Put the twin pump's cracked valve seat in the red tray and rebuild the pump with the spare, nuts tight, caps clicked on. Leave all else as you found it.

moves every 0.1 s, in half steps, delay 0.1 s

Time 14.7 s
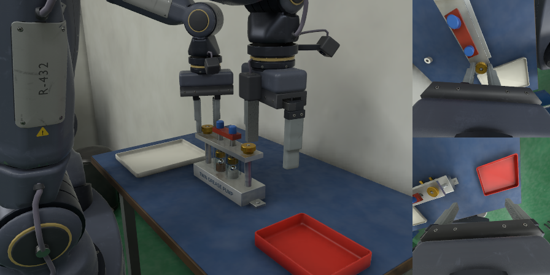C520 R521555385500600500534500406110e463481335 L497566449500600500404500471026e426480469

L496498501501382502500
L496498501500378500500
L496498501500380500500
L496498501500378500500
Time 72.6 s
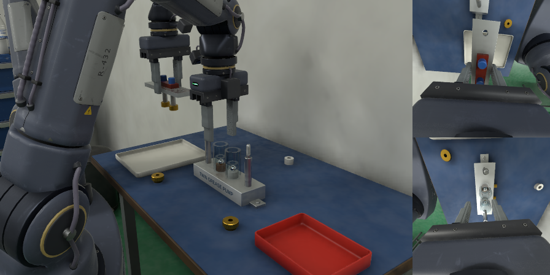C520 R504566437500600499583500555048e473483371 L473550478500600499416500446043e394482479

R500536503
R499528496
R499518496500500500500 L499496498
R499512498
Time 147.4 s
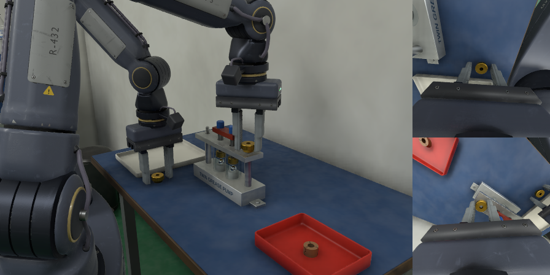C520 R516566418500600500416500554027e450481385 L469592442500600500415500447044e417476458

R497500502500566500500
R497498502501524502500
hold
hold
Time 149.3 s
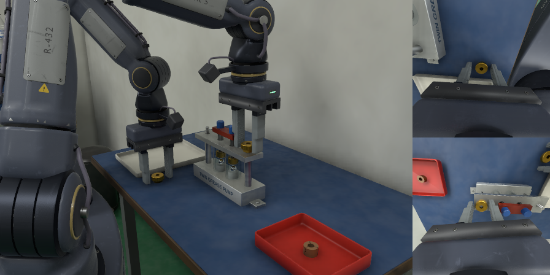C520 R516566418500600500434500575036e448482388 L469592442500600500415500447044e417476458

R498500501500390500500
R499498498500380500500
R499498498502382499500
R499498498502380499500
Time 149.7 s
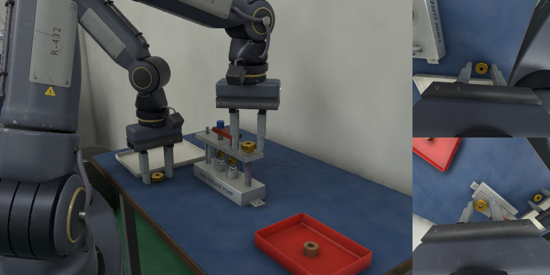C520 R516566418500600500400500503036e454480378 L469592442500600500415500447044e417476458

R497498500500382500500
R498498501500380500500
R500498500500378500500
R499498498500380500500
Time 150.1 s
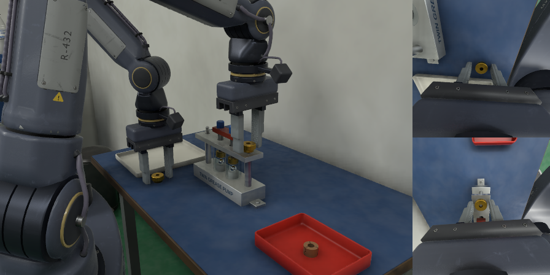C520 R516566419500600500434500425036e460479371 L469592442500600500415500447044e417476458

R499498498500378500500
R499500498502380499500
R499500498502378499500e516502481
R497498500499378498500
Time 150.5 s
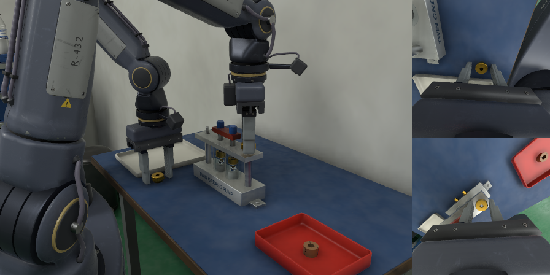C520 R516566418500600501519501402036e465479366 L469592442500600500415500447044e417476458

R497498500499382498500
R500498500500380500500
R499500498500380500500
R497498500500378500500
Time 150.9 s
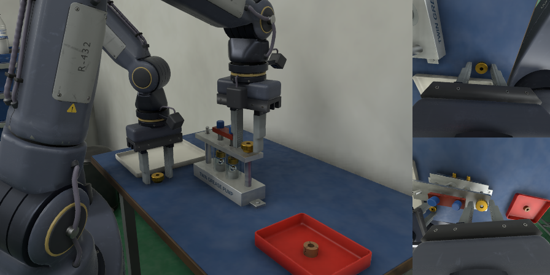C520 R516566419500600500588500453036e469480362 L469592442500600500415500447044e417476458

R497498500500380500500
R499498498500380500500
R499500498500382497500
R498498501502380499500
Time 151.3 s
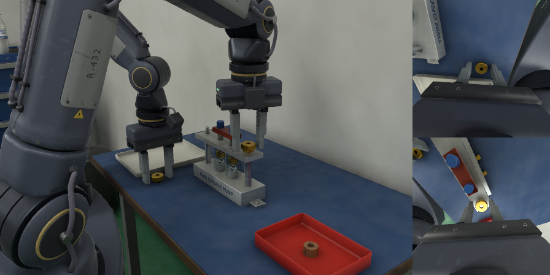C520 R516566418500600500592500540036e473482358 L469592442500600500415500447044e417476458

R498498501500380500500e511504492
R499500498499380498500
R497500500500382500500
R499498498500378500500
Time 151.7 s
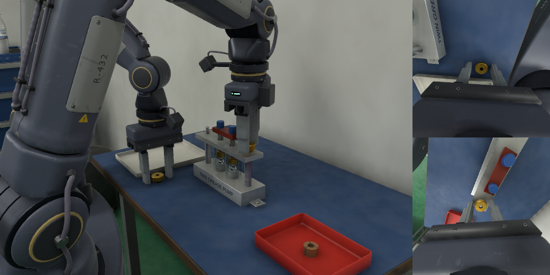C520 R516566419500600500528500596036e476483356 L469592442500600500415500447044e417476458

R500498500502378499500
R499498498502382499500
R497500500500412500500
R497500500500460500500
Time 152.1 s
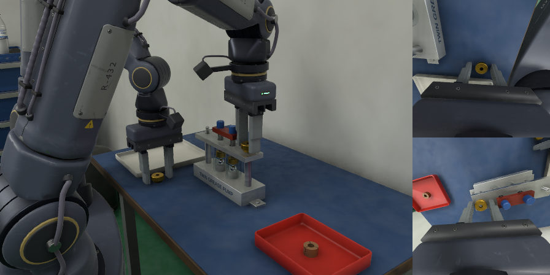C520 R516566418500600501443499582036e479484353 L469592442500600500415500447044e417476458

hold
hold
R500498500500500500480
hold
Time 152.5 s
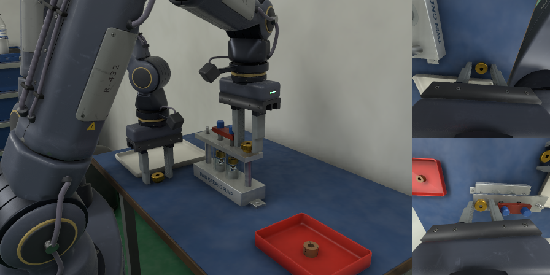C520 R516566419500600501436499577036e479484353 L469592442500600500415500447044e417476458

hold
hold
hold
hold
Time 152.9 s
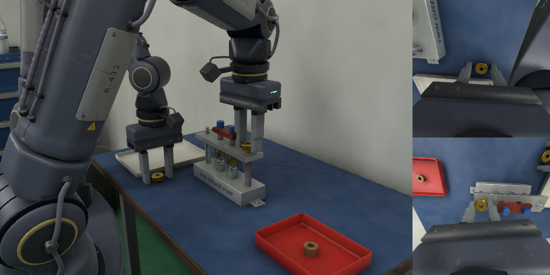C520 R516566418500600500436499577027e479485353 L469592442500600500415500447044e417476458

hold
R497500500500532500500
R497500500500580500500
R497500500500610500500
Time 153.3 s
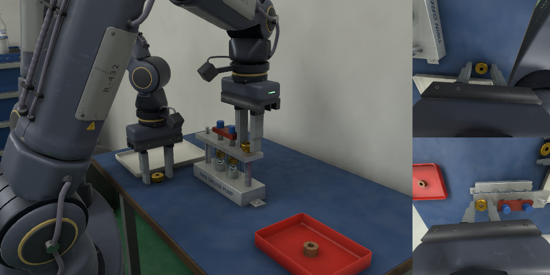C520 R516566418500600501459499591027e478484354 L469592442500600500415500447044e417476458

R496500501500620500500
R496500501500622500500e478492518
R496500501500620500500
R496500501501620502500
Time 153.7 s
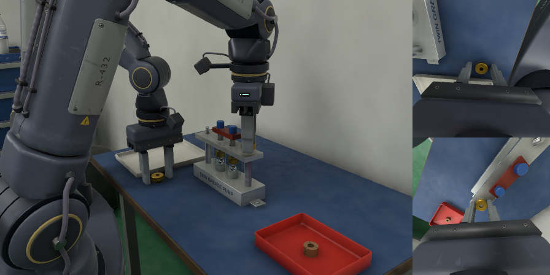C520 R516566418500600500545499589027e474482357 L469592442500600500415500447044e417477458

R496500501501622502500
R497500502500622500500
R497500502500618500500
R497500502501618502500
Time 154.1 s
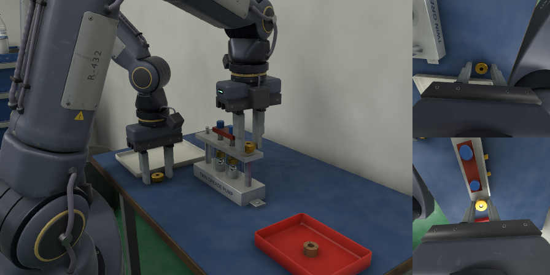C520 R516566418501600500598499521027e471481359 L469592442500600500415500447044e417477458

R497500502501620502500
R497500502501618502500e481494521
R497500502501622502500
R497500502501620502500
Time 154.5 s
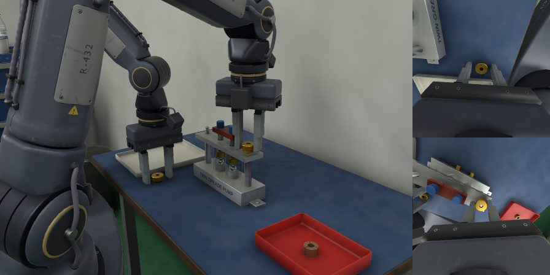C520 R516566418500600500578500437027e467480363 L469592442500600500415500447044e417476458

R498500501501622502500
R498500501501618502500
R498500501501620502500
R498500501502620499500
